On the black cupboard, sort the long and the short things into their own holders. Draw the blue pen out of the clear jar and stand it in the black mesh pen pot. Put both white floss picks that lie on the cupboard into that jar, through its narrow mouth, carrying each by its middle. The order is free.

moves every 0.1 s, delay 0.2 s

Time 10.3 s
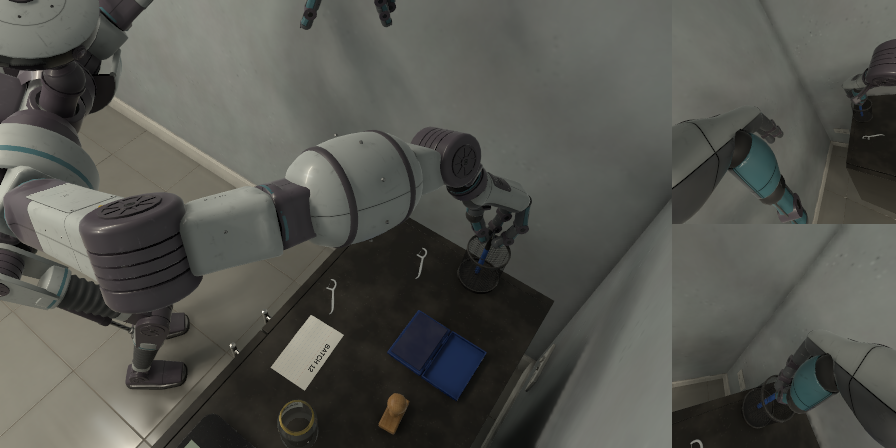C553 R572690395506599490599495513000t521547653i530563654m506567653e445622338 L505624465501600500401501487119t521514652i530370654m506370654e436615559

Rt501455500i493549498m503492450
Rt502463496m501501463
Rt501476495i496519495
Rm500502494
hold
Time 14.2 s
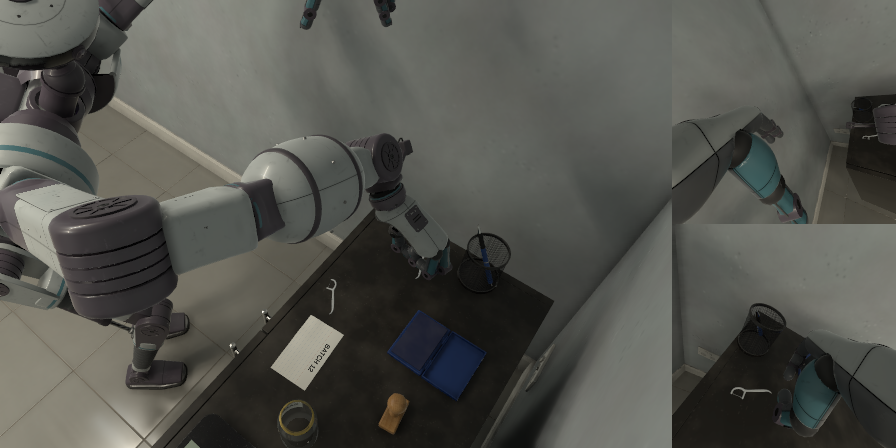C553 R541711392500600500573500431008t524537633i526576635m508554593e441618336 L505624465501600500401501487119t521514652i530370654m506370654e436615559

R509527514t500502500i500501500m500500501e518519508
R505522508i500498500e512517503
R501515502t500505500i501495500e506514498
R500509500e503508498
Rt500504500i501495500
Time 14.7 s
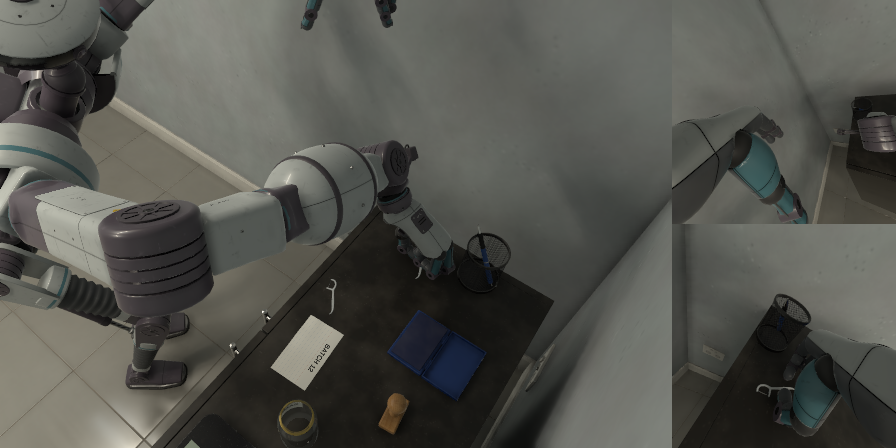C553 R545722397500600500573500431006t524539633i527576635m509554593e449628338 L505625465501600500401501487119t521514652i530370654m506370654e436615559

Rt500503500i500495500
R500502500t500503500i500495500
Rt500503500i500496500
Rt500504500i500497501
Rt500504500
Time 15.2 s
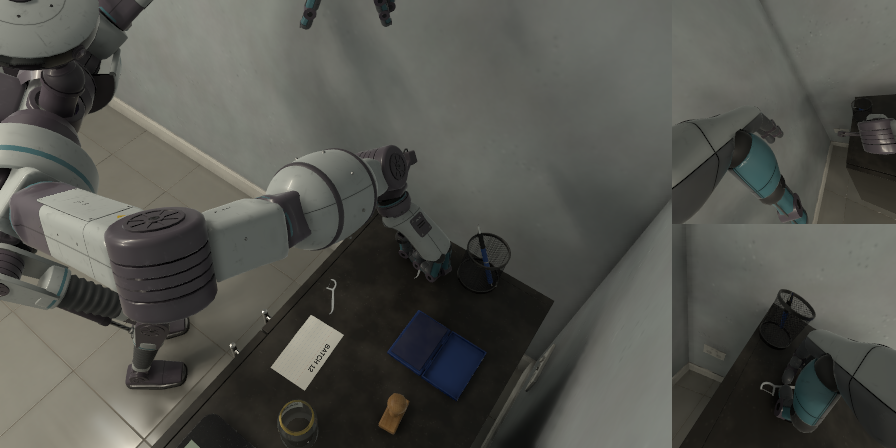C553 R545723397500600500573500431000t524545633i528567635m509554593e449629338 L505624465501600500401501487119t521514652i530370654m506370654e436615559

Rt500501500i500501501
Rt500501498i500499499m500500499
Rt501503498i501497498m500500496
R500501500t501504498i501496498
R499498500m500500496
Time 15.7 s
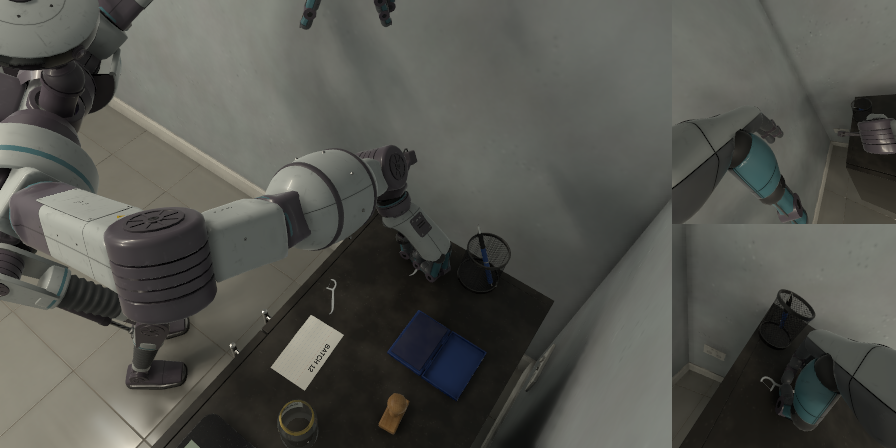C553 R545723397500600500573500431000t524547633i528566635m509554592e449629338 L505624465501600500401501487119t521514652i530370654m506370654e436615559

R500494500m500500496
R500488500i500496498m500500496
R500484500t500505498m500500496
R500479500
R500477500m500500496
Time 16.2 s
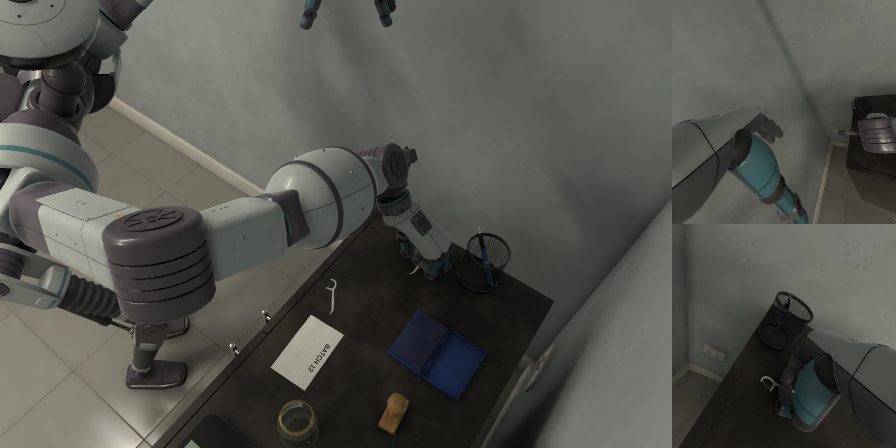C553 R545719397500600500573500431000t524547633i528565635m509554584e448627338 L505624465501600500401501487119t521514652i530370654m506370654e436615559

R500481501
R500490500i501496498m500501497e499499499
R500497500
hold
R501500500
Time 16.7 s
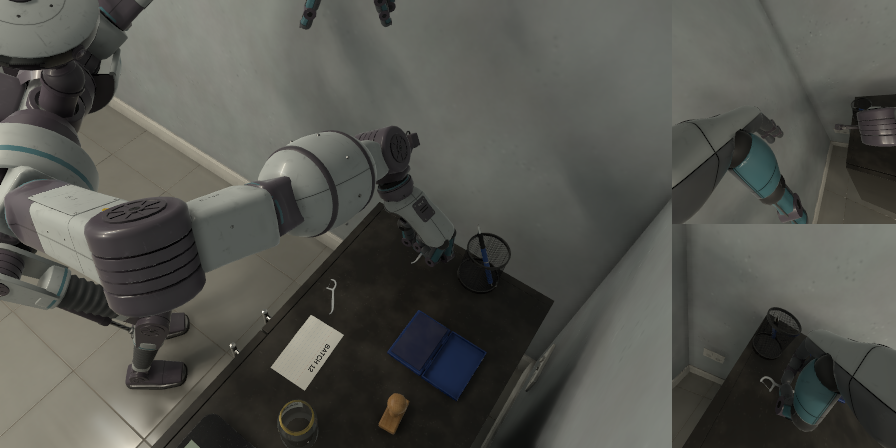C553 R545711397500600500573500431000t524547634i528565635m509555580e446624337 L505624465501600500401501487119t521514652i530370654m506370654e436615559

hold
R499499499
R496498495498500502500
R492495488496499503500
R485490477493498505500
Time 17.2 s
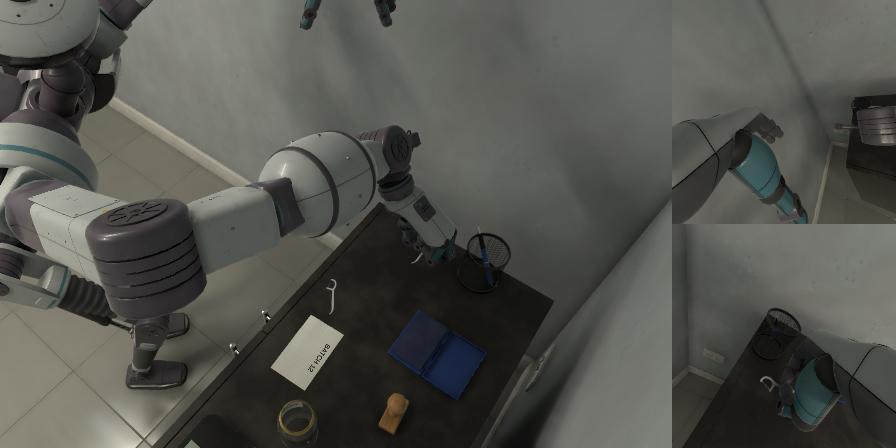C553 R544711397500600500573500431000t524547634i528565635m509555580e446624337 L505624465501600500401501487119t521514652i530370654m506370654e436615559

R478486467489497508500
R473483462487497510500e482490487
R472482460486497510500e481490487
R472483459485497510500e480490487
R472483458485497510500e480490488
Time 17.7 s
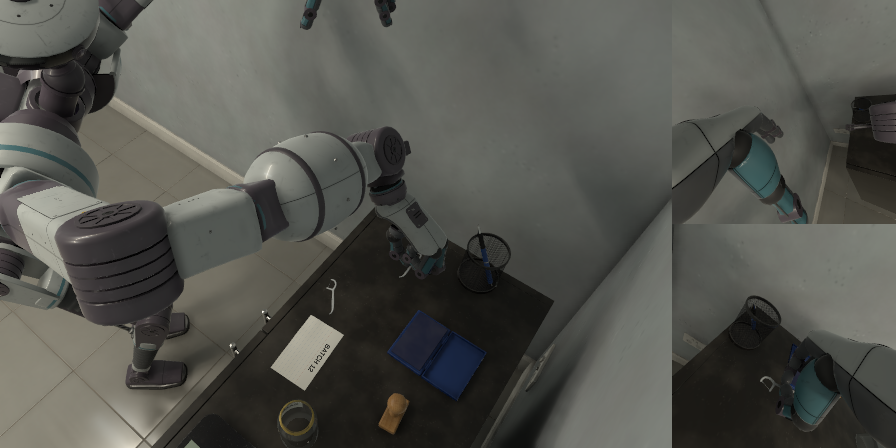C553 R534705381489598483576498435000t524547634i528565635m509555580e437619331 L505624465501600500401501487119t521514652i530370654m506370654e436615559

R471483459485497510500e480490488
R471482458484497510500e479491488
R470483458484497510500
R470484458484497509500
R471484459484496509500
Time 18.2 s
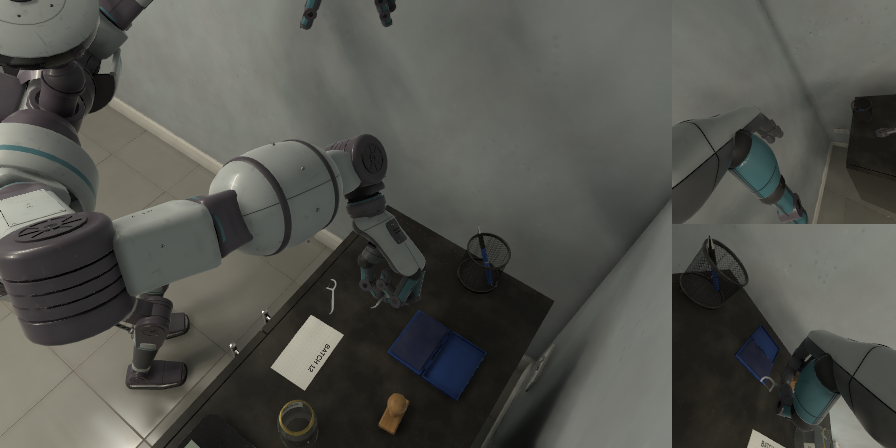C553 R518695358475587457580494441000t524547634i528565635m509555580e426615323 L505625465501600500401501487119t521514652i530370654m506370654e436616559

R471484459483496509500
R471484458483497508500t501506497i500496499m500501499e474487492
R470484458484497508500e472481497
R469484458484497508500
R469486458483497507500
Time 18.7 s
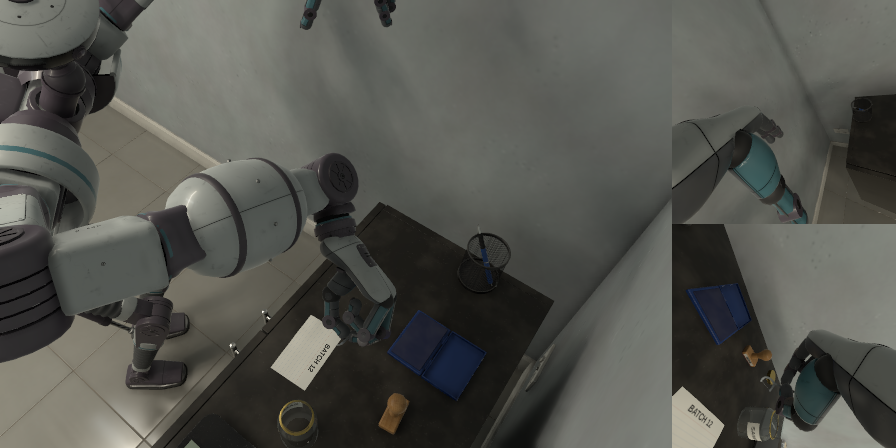C553 R502686335468567433585490449000t524547634i528565635m509556579e411609318 L505624465501600500401501487119t521514652i530370654m506370654e436615559

R471493459485497506500
R474500462487497505500e476483502
R482510473491499504500e489484508
R490517487495500502500
R497522496498500501500 L501501502
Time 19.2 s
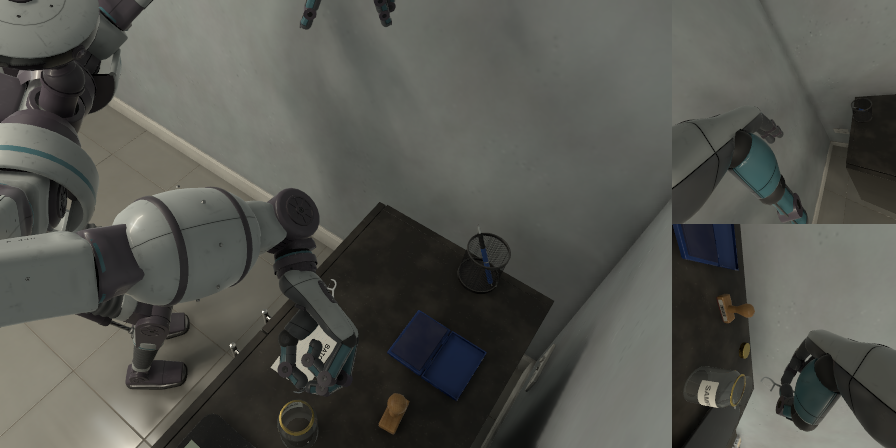C553 R487682313466544417589487457000t524547634i528565636m509556579e398603316 L505624465501600500401501487119t521514652i530370654m506370654e436615559

R500521498
R500517499
R500510500
hold
R500501500
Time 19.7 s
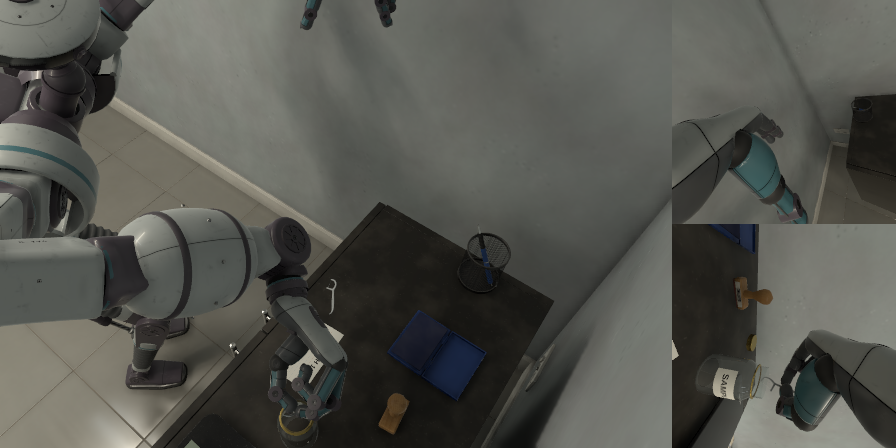C553 R486691311465542416589487457000t524547634i528565636m509556579e402606316 L505625465501600500401501487119t521514652i530370654m506370654e436615559

R500500500
hold
Rt502504498i501497498 L500500499
Rt500501499i500499499
R500499500t500499500i500501500
